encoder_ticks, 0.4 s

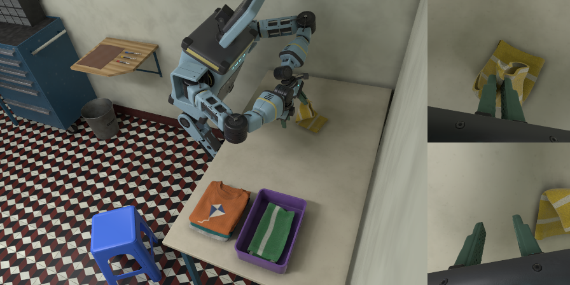R joints 111 32 -91 112 -94 78 78, 442 -73 903, 0 17 -99, -2 99 17, 40. L joints 125 25 -115 124 -126 84 110, 474 116 898, 54 15 -83, 11 -99 -11, 9. Torso joints 416. Base. Camera 926 -1304 2118, -43 56 -70, 86 50 -13
3307,2416,1011,3319,984,2939,2937,40,3473,2337,740,3465,614,3005,3301,9,416,0,0,2048

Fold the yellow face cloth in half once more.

3307,2416,1010,3319,984,2939,2936,40,3445,2311,712,3559,527,3102,3421,7,416,0,0,2048
